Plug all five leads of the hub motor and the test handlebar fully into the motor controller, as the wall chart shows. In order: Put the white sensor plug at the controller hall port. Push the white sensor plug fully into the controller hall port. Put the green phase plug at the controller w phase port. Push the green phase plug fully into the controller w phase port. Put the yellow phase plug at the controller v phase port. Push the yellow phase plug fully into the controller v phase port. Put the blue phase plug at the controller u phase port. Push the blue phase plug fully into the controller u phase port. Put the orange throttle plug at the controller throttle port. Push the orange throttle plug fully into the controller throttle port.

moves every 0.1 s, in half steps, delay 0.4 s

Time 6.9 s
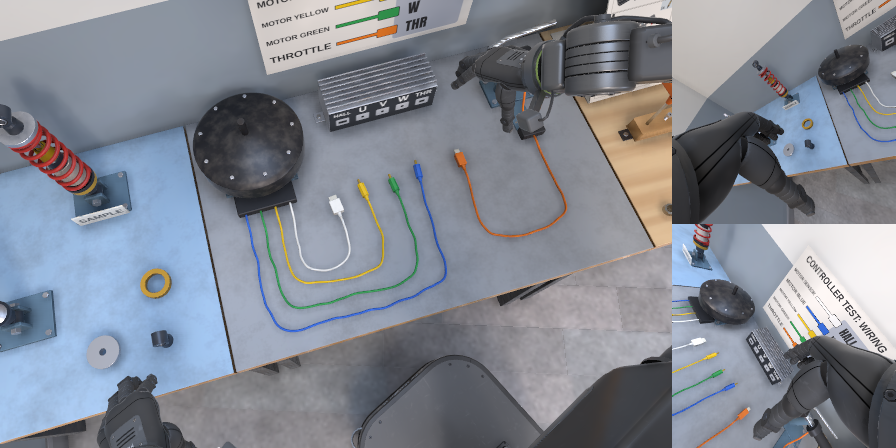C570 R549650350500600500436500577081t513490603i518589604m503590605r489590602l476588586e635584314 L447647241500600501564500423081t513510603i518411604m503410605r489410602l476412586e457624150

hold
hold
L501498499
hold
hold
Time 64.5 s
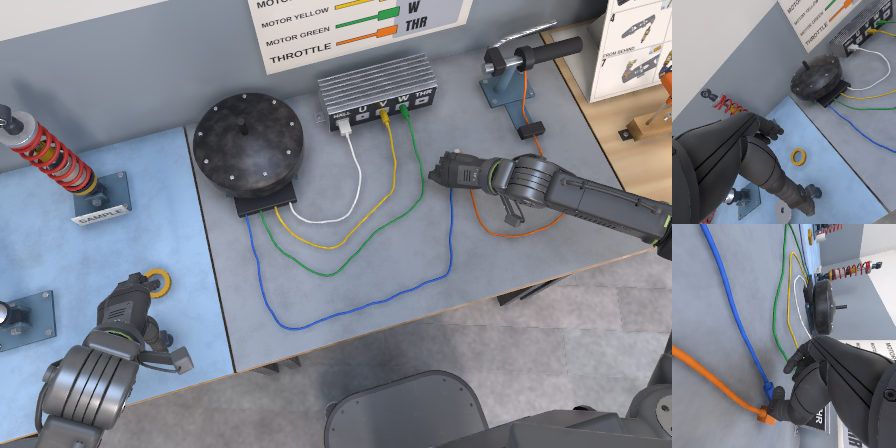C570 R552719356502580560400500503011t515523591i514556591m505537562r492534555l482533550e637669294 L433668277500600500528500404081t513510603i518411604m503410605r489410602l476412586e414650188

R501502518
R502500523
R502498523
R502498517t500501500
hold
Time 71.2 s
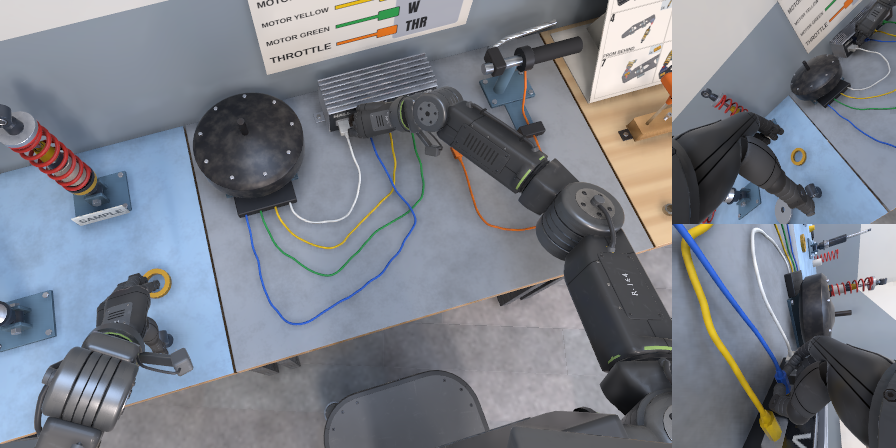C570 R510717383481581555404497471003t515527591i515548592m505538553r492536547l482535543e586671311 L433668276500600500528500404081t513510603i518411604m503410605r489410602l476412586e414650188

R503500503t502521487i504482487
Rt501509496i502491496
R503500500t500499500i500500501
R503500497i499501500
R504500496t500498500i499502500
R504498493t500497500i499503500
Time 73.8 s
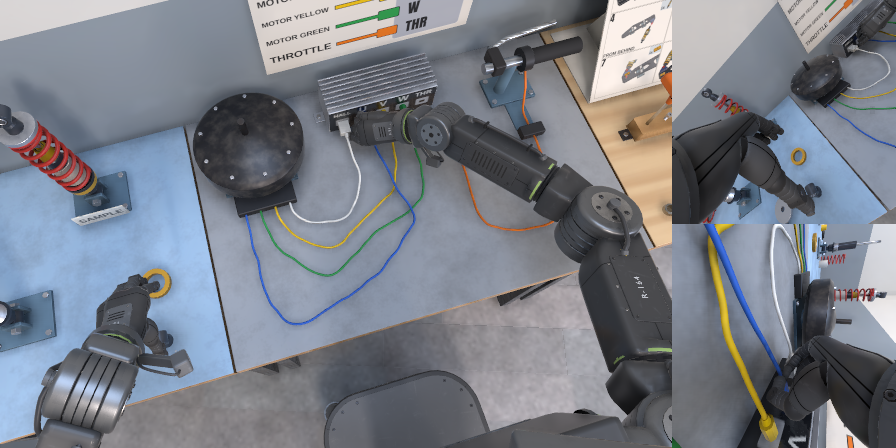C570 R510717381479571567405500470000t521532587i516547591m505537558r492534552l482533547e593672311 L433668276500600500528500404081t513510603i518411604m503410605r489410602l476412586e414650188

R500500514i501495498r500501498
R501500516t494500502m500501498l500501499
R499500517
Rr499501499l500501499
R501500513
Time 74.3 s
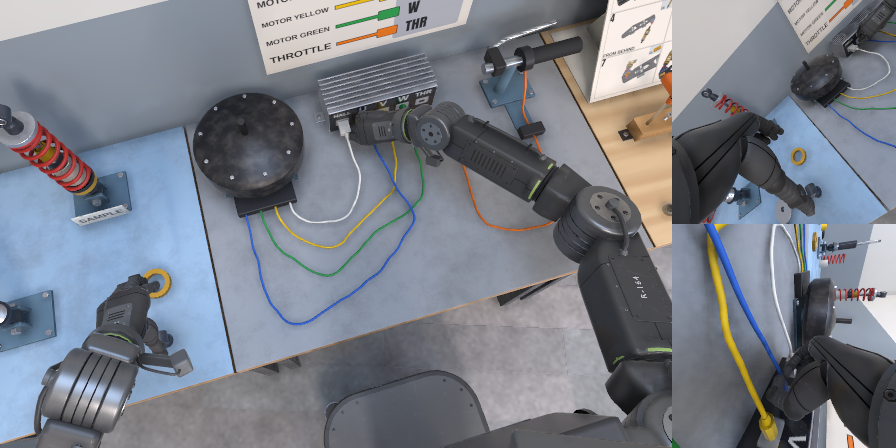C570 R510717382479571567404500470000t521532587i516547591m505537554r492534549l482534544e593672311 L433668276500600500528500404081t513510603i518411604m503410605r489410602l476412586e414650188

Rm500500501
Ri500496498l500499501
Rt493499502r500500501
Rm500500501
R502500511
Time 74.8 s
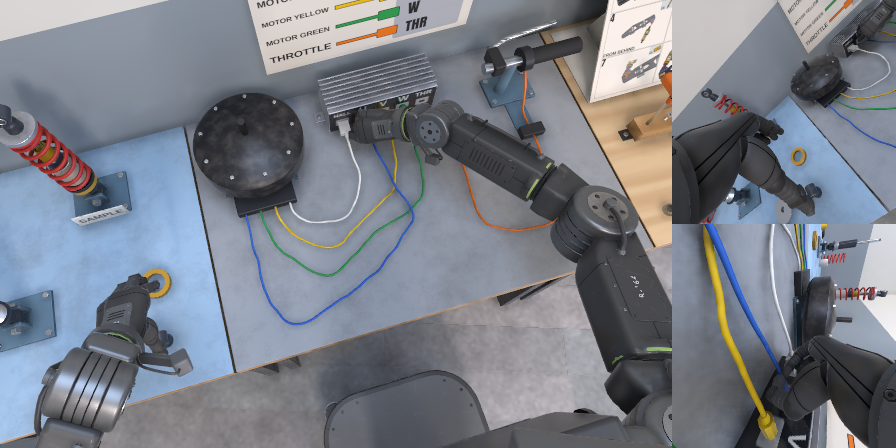C570 R510717382479571567404500470000t521532587i516548591m505538553r491535548l482535543e592673311 L433668276500600500528500404081t513510603i518411604m503410605r489410602l476412586e414650188

R503500506
R506500497i501495498
R507498490t494500502
R508496485t497499502
R511482482t496498502i500499499m500499502r500500501l501500501
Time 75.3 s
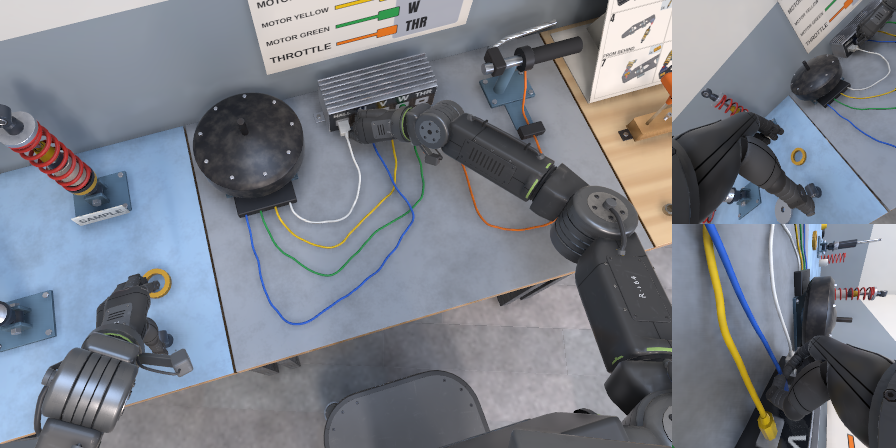C570 R510717382479571568404500471000t521532586i515548591m505538554r491535548l482534544e592672311 L433668276500600500528500404081t513510603i518411604m503410605r489410602l476412586e414650188

R520464481t497494502i499505500m500500505r500498503l500500501
R545448472497500500500t498492502i499509500m500500505r500499505l501499504
R572444466496500498500i499509500m500500504l500499503
R593452459493500498500t499496500r500500503
R605464457492500497500m500500503l500500501e604472477
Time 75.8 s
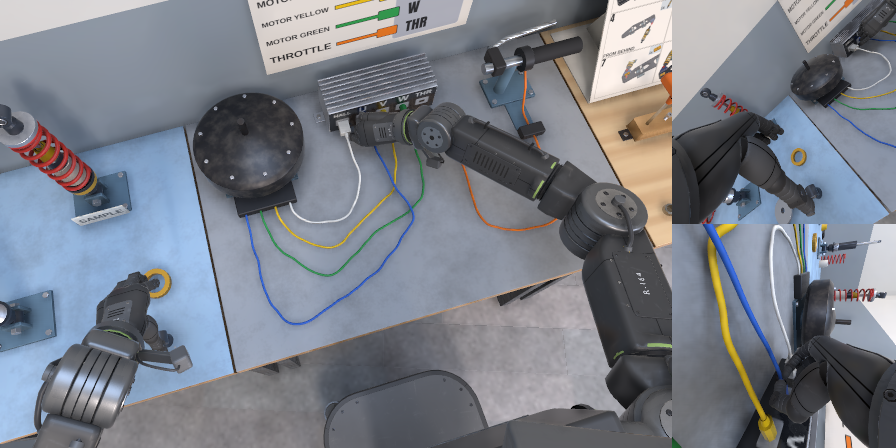C570 R511715380479571568404500471001t515529590i515548591m505537557r491535550l482534545e598671311 L433668277500600500528500404081t513510603i518411604m503410605r489410602l476412586e414650188

R610478457490500498500t500499499r500500502l500500501e602476468
R612488459490498498500l500500501
R613498460489498497500l500500501
R612506461489498497500
R603516464489500497500l501500501
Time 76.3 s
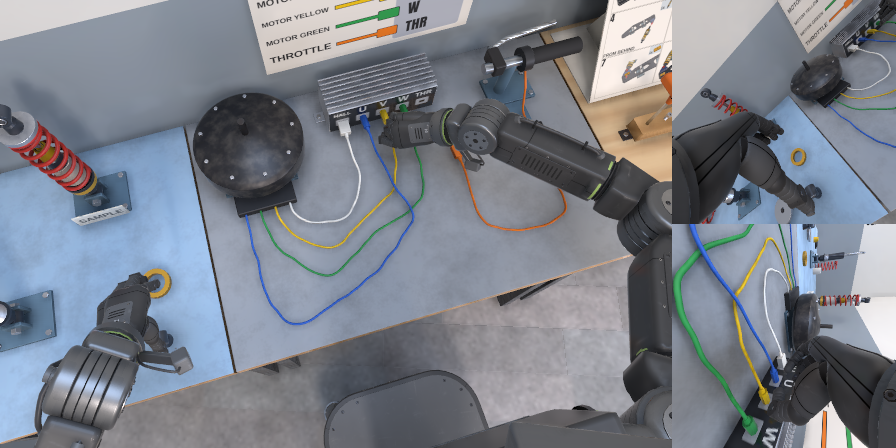C570 R530705371481573565404500471013t514522590i514557591m505537562r491534555l482533548e619665307 L433668277500600500528500404081t513510603i518411604m503410605r489410602l476412586e414650188

R592526469492500497500
R567534475493500498500
R546536485
R523526492496500498500
R510514496
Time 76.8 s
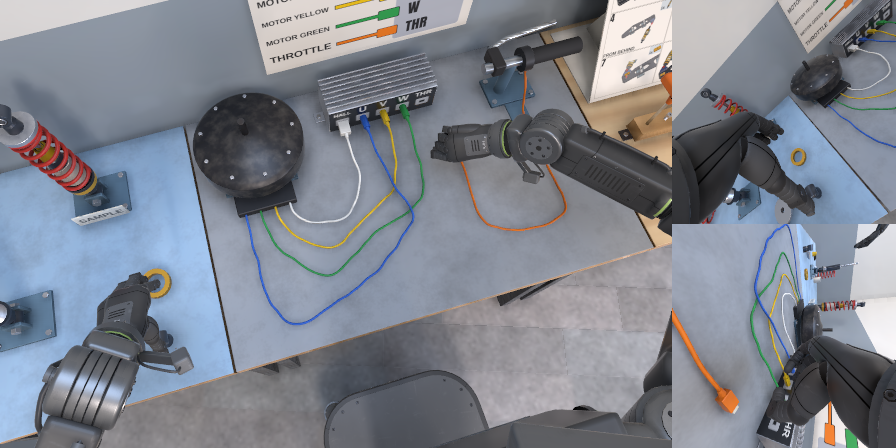C570 R553708363482578560404500471013t514521590i514557591m505537562r491534556l482533550e637663297 L433668277500600500528500404081t513510603i518411604m503410605r489410602l476412586e414650188

hold
hold
hold
R495498515
R490500531500498500500
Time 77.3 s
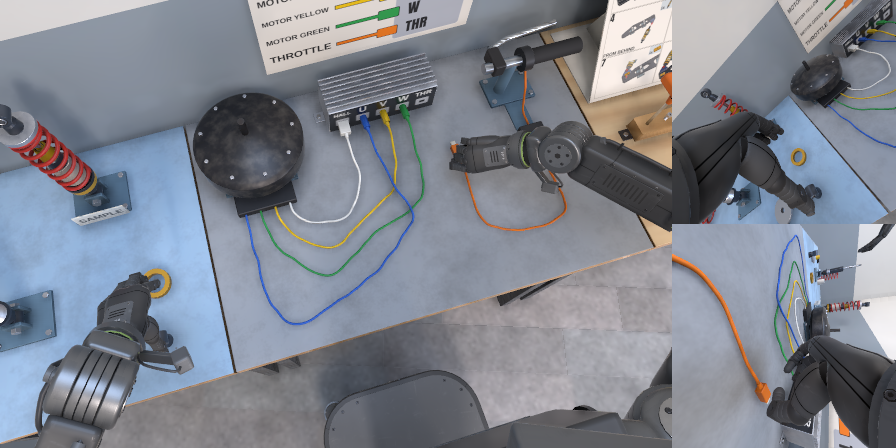C570 R559713361483580557404500471013t514521590i514557591m505537562r491534556l482533550e640664294 L433668277500600500528500404081t513510603i518411604m503410605r489410602l476412586e414650188

R486508541
R486516538
R492528524e474512516
R498534510
R501538501
R501536499t500502500i500497500
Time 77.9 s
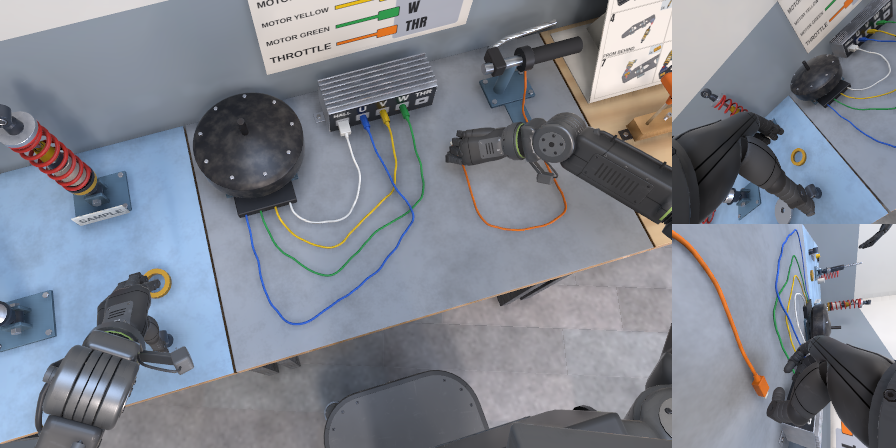C570 R557714367482580557405500470013t514521590i514557591m505537562r491534556l482533550e635666297 L433668277500600500528500404081t513510603i518411604m503410605r489410602l476412586e414650188

R500530497t500505500i500495500
R501518499
R501508499i500495500
Ri500495500
Rt500498500i500499500
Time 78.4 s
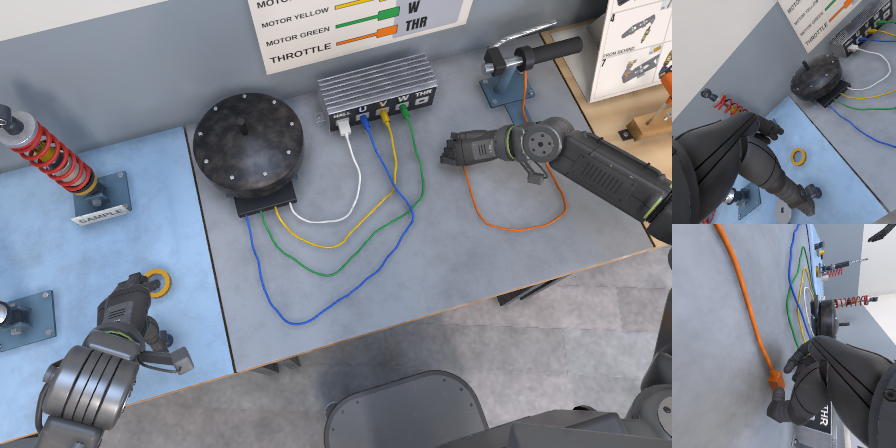C570 R556722369482580557405500470010t514523590i514555592m505537562r491534556l482533550e632669298 L433668277500600500528500404081t513510603i518411604m503410605r489410602l476412586e414650188

Rt500500499i500498498m500500499r500500499
Rt501504498i501496497m500500497r500500497l500500498
Rt501506497i501495497
Rt501505498m500500497
Rt501506498i501494498m500500497r500500498l501500498
Rr500500498
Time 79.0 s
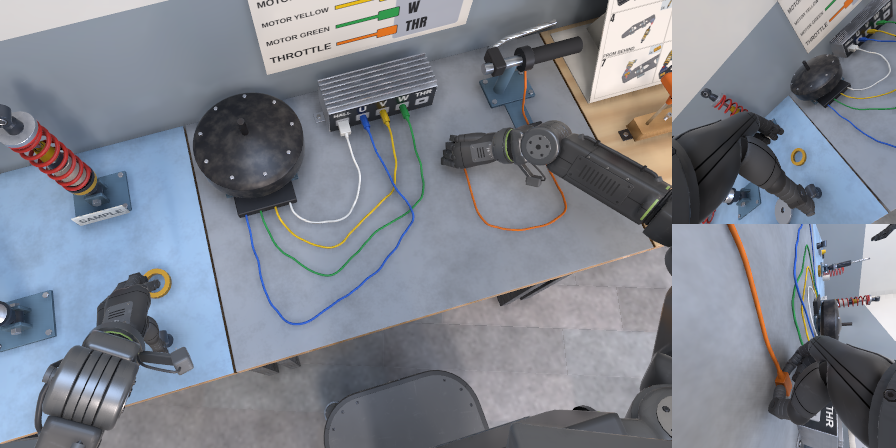C570 R556723369482580557405500470007t514525590i515551591m506537562r491534555l482533550e632670298 L433668277500600500528500404081t513510603i518411604m503410605r489410602l476412586e414650188

Rm500500497r500500498l501500498
Rt500506498r500500498l500500498
hold
R500492497m500500498r500500498l500500498
R500482500
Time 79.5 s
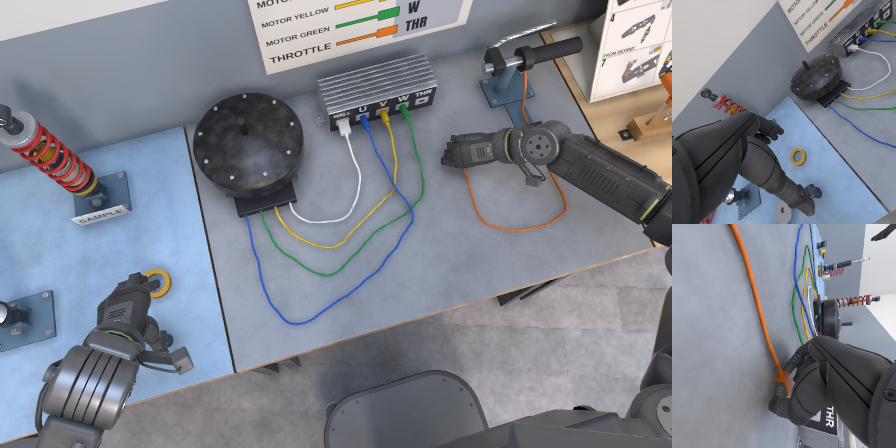C570 R556723369482580557405500470006t515526590i515550591m506537556r492534551l483533546e632670298 L433668277500600500528500404081t513510603i518411604m503410605r489410602l476412586e414650188

R495468510
R486458524499500501500m500501498r500501499l500501499
R470466553497502503500
R453480576497502503500
R442496579497502503500
R438500566499502501500r500501499l500501500e399502542
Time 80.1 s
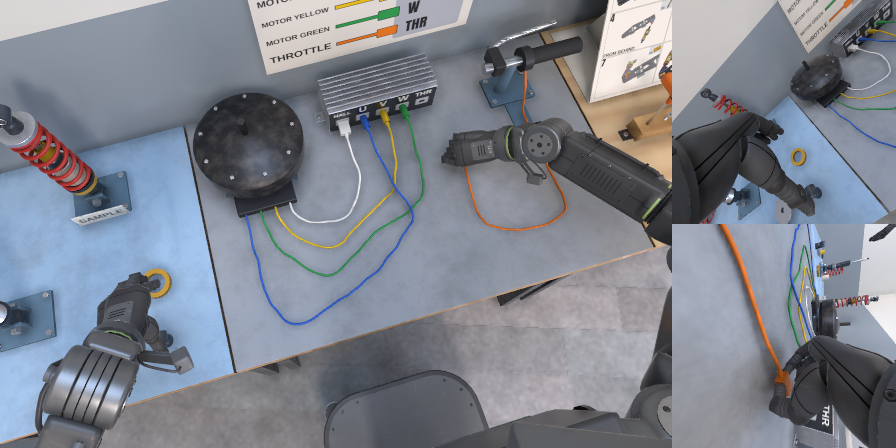C570 R556720370482580557405500470006t514526590i515551591m506537554r492534549l482533544e631669299 L433668277500600500528500404081t513510603i518411604m503410605r489410602l476412586e414650188

R449502548
R463500534
R480500519t501507498i501493497r500501499
hold
hold
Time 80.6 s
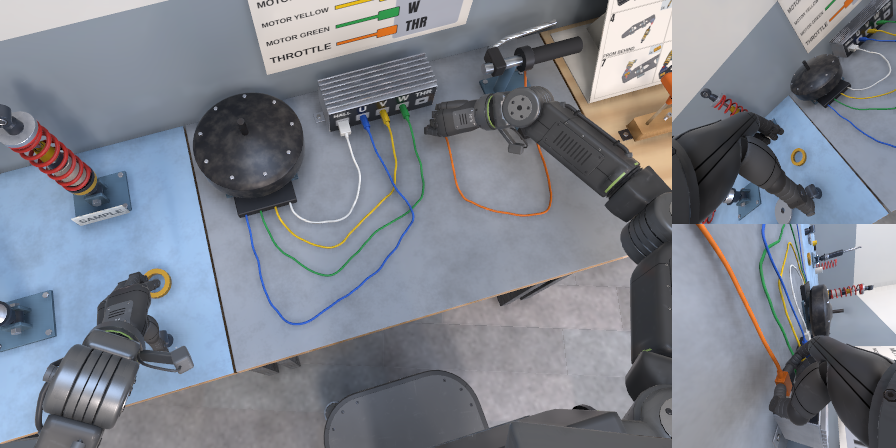C570 R545717385481581555404497471006t514526590i515550591m506538552r492535548l482535543e612670308 L433668277500600500528500404081t513510603i518411604m503410605r489410602l476412586e414650188

hold
hold
R500500503
R501500507499500499500
R500498508
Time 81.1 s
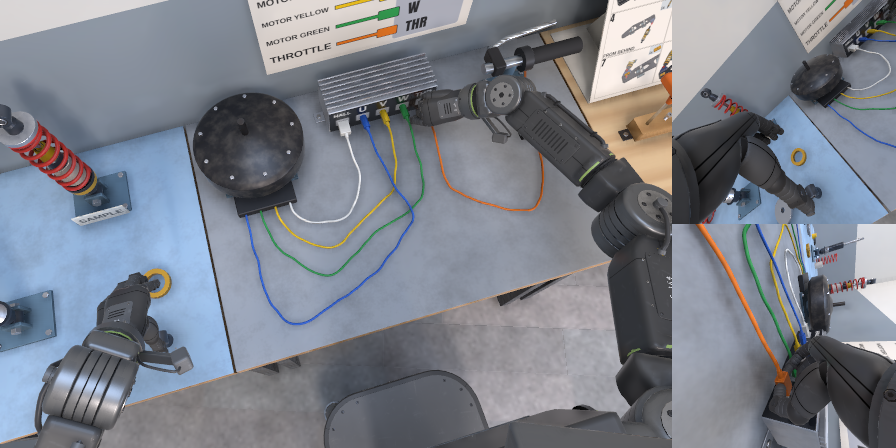C570 R541717388481581555404498471006t515526590i515550592m506538552r492536547l482535543e607670310 L433668277500600500528500404081t513510603i518411604m503410605r489410602l476412586e414650188

R498498507
R498498507
R500498506
hold
hold
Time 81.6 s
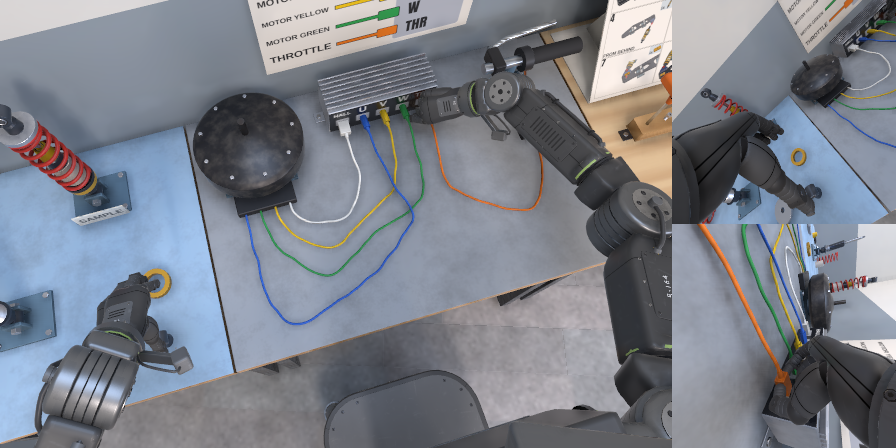C570 R541717390482582555404498471006t515526590i515550592m506538552r492536547l482535543e604669310 L433668277500600500528500404081t513510603i518411604m503410605r489410602l476412586e414650188

hold
R500498503
R501498504t501512494i503488493m500499501r500500501
R500498506t502519489i504481488m500499502
R498500507t502522487i502479485m500500501
R498498507t502523486
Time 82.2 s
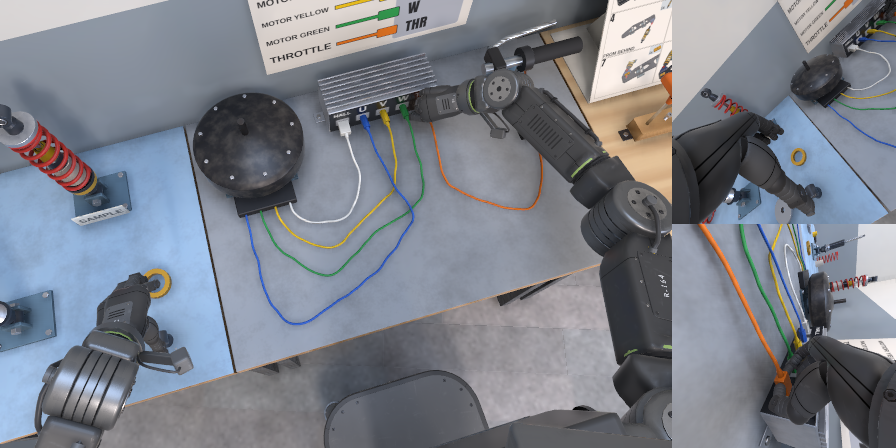C570 R541717391482582555404498471006t515526590i515550592m506538552r492536547l482535543e603669311 L433668277500600500528500404081t513510603i518411604m503410605r489410602l476412586e414650188

R500498508i503479484r499500499
R501498507m500500499
R501498507
hold
hold
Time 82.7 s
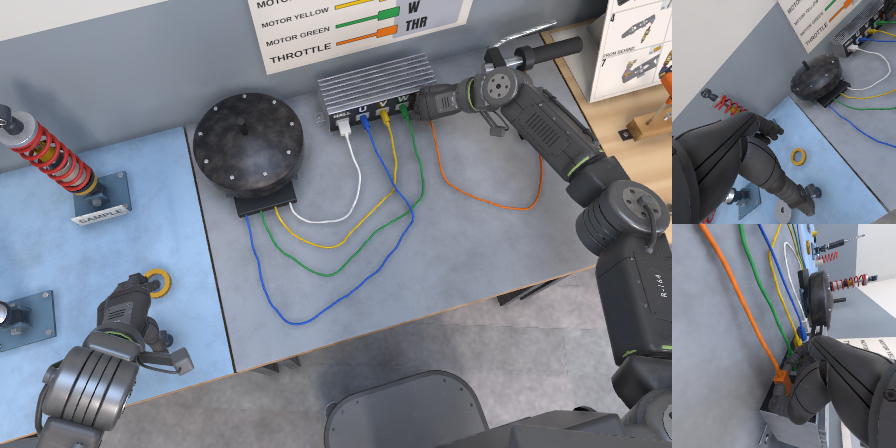C570 R541717392482582555404498471005t515526591i516550592m506538553r492536548l482535543e601669311 L433668276500600500528500404081t513510603i518411604m503410605r489410602l476412586e414650188

hold
R503498503t500513494i502488493
Rt499500500i500499500
R503498500t500499500i500501500
R503498497t500498500i500502500
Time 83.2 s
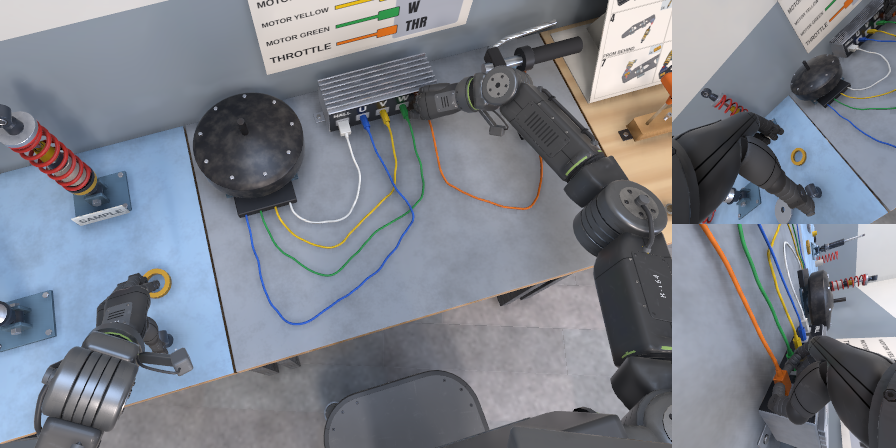C570 R540717392482582555404498471005t516526591i515550592m506538553r491536547l482535543e600669311 L433668276500600500528500404081t513510603i518411604m503410605r489410602l476412586e414650188

R504498493t500498500i500502500
R505498490501500501500t500497500i500502500
R508498482508500503500i500502500
R509500475518500505500t499500500i500502500m500499503r500499502l500500501
R510500469524500505500m500499506r500498505l500498504
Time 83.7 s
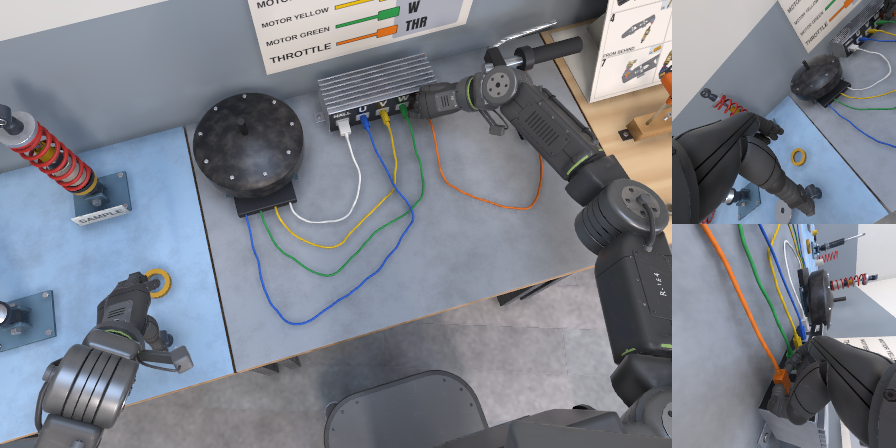C570 R541717392482582555404498471008t516524591i515553592m506538553r491536547l482535543e601669311 L433668277500600500528500404081t513510603i518411604m503410605r489410602l476412586e414650188

R508500471527498505500t499503500i500496500m500499509r501498508l501497507
Rt499505500i500495500
hold
R500498503t500503500
R498498507501500501500t500502500
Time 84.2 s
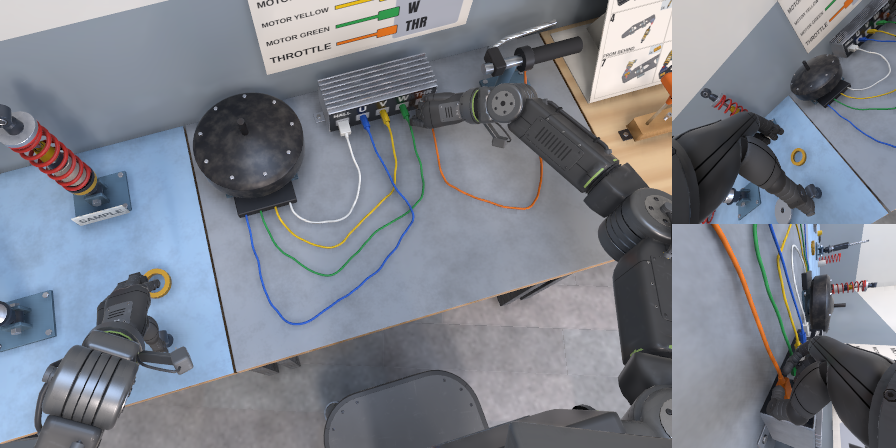C570 R542717388480573565404500471009t515524591i515554592m506536559r491534552l482533547e613672307 L433668277500600500528500404081t513510603i518411604m503410605r489410602l476412586e414650188

R497498511t500498499i500499499
R498498513t500501499i500496498m500500499l500501499
R497500514t500501500i500500499m499500500l500501500
R497498517t499502500i500498500
R495500521t499504499i500496499m500500498r500500498l500500499
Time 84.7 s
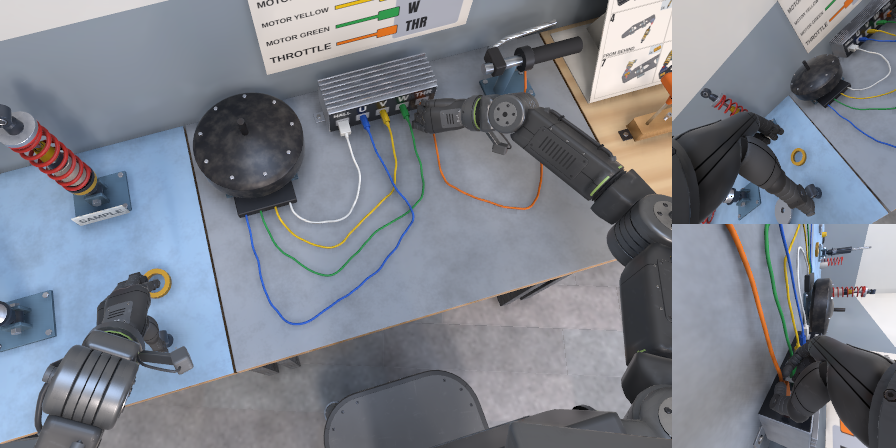C570 R542717388479571568404500471003t515528591i515550592m506536562r492534555l482532550e613673307 L433668277500600500528500404081t513510603i518411604m503410605r489410602l476412586e414650188

R496500523t499507497i501494498l500500498
R496502520m500500497r500500497
Rt498503500i500497501m500500497l501500498
Rt498501501i500499502r500500498
Rt498500501i500500502m500500497r500500498l501500498
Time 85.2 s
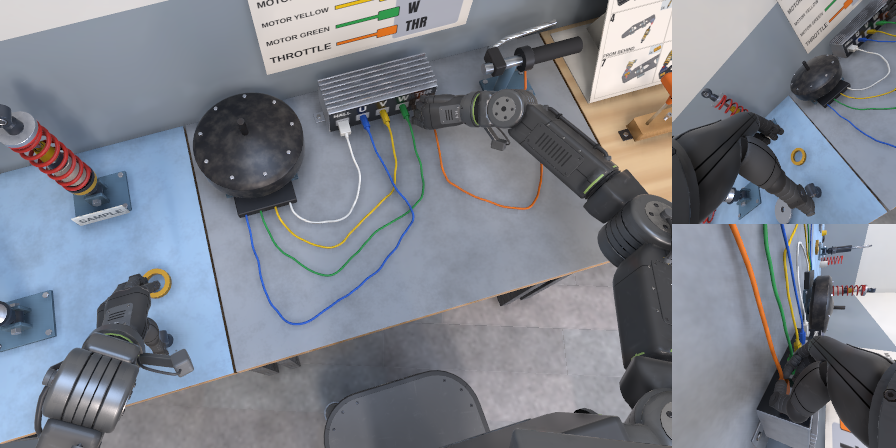C570 R541717390479571567405500470000t517532588i516545588m505536560r492534554l482533549e609673307 L433668276500600500528500404081t513510603i518411604m503410605r489410602l476412586e414650188

Rt498499501r500500498l500500498
R501500513t497498502i499501503m500501499r499501498
R503500506i499502503m500501501r499501500l500501500
R504500499t497497502m500500502l500500501e511490500
R505500490t497497502m500500503r500500502l500500502e518490499
R505496485i499502503m500500502e521492496
R505482482t498494503i499507503m500500502r500500502
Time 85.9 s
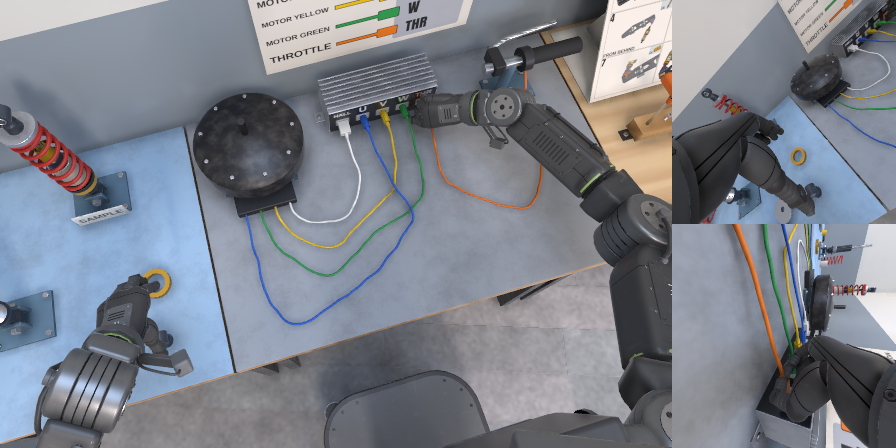C570 R541717390479570568405500470000t517532588i517544588m505537556r492534550l482533545e609673308 L433668276500600500528500404081t513510603i518411604m503410605r489410602l476412586e414650188

R506460480t499488503i498515502m500500502l500500501
R507434472t497483501i497519500r500499502l500499502
R508414459t498486500i498515499m500500503r500500502
R511412441t499492499r500500502
R511418427l500500501
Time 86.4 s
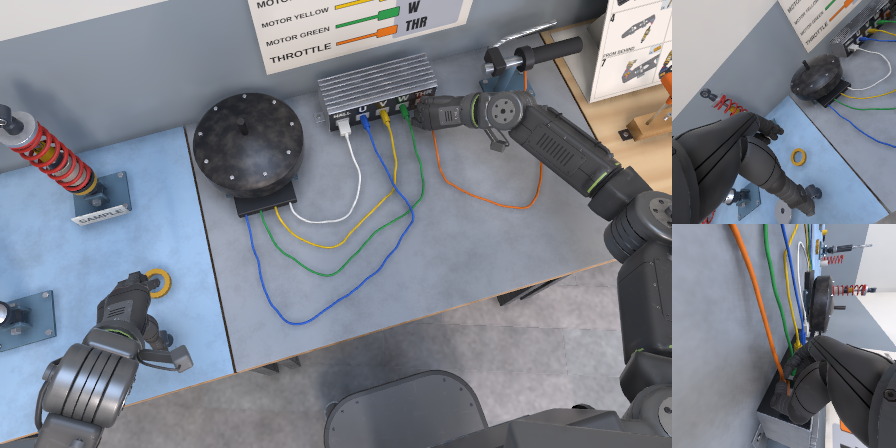C570 R541716388479570568404500471004t514527591i515550592m505537559r492534552l482533547e615671307 L433668277500600500528500404081t513510603i518411604m503410605r489410602l476412586e414650188

R510434417r500500501e565454475
R510450417
R510464428
R508474444
R504484466
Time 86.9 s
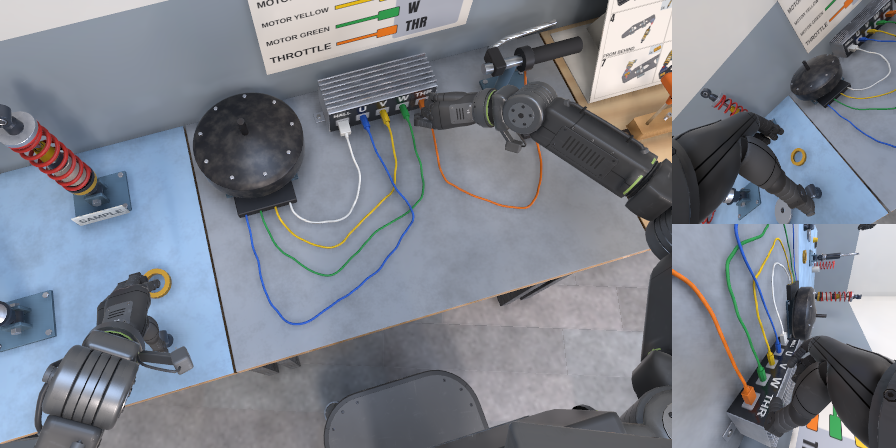C570 R543698377479570568404500471029t513511591i513568592m505537562r492534555l482533550e628661303 L433668277500600500528500404081t513510603i518411604m503410605r489410602l476412586e414650188

hold
hold
hold
hold
hold
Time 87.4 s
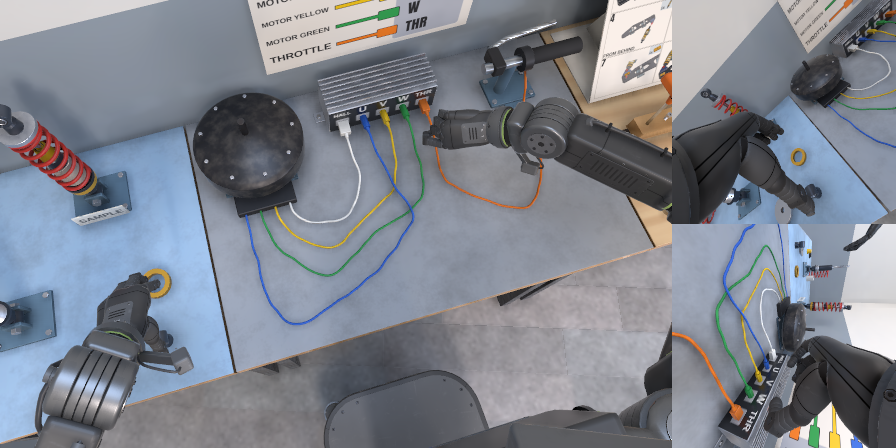C570 R545692365479570568404500471029t513511591i513568592m505537562r492534555l482533550e635657299 L433668277500600500528500404081t513510603i518411604m503410605r489410602l476412586e414650188

hold
hold
hold
hold
hold
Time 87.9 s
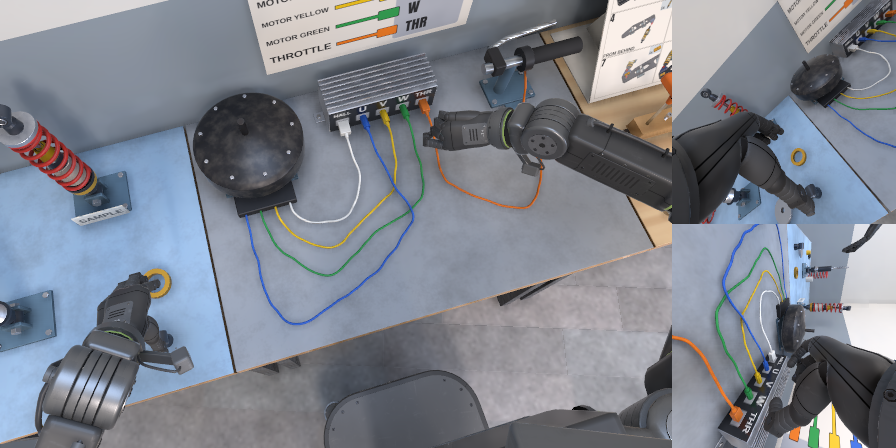C570 R545692364479570568404500471029t513511591i513568592m505537562r492534555l482533550e635657300 L433668277500600500528500404081t513510603i518411604m503410605r489410602l476412586e414650188

hold
hold
hold
hold
hold
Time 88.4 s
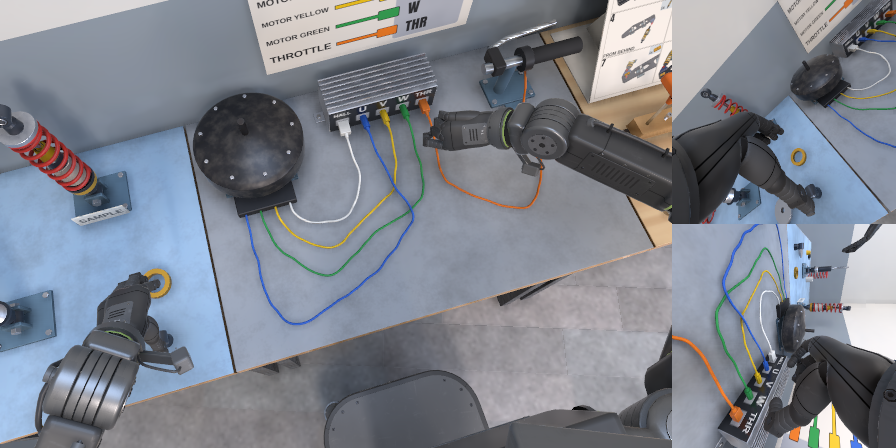C570 R544692364479570568404500471029t513511591i513568592m505537562r492534555l482533550e635657300 L433668277500600500528500404081t513510603i518411604m503410605r489410602l476412586e414650188

done
